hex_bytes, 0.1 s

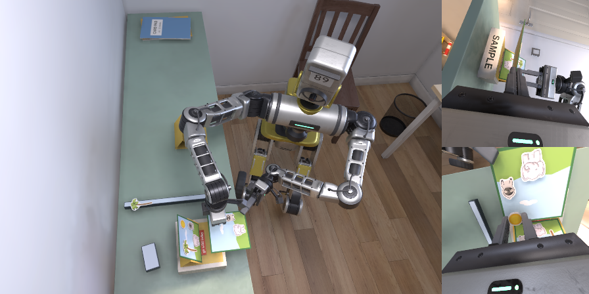R 36 1008 374, 1 100 -1, 21 -1 -98, 27. L 144 1042 412, -61 0 -79, 0 -100 0, 0. Base. Camera 1142, 5 83 56, 100 -6 0

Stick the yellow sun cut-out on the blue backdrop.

8067FF849800800800CFC800800800800800800FFF800800800
